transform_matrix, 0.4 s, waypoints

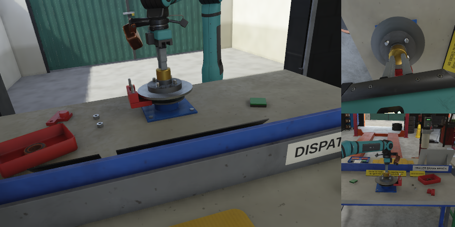R 389 -439 164, 0 0 -100, 99 -11 0, 18. Camera 1168 -785 371, -82 38 -42, 45 89 -8
matrix: 0.109 0.994 0.000 0.389 0.994 -0.109 -0.001 -0.439 -0.001 0.000 -1.000 0.164; gripper: 0.018

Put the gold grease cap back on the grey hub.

matrix: 0.109 0.994 -0.003 0.389 0.994 -0.109 0.003 -0.439 0.002 -0.003 -1.000 0.170; gripper: 0.058
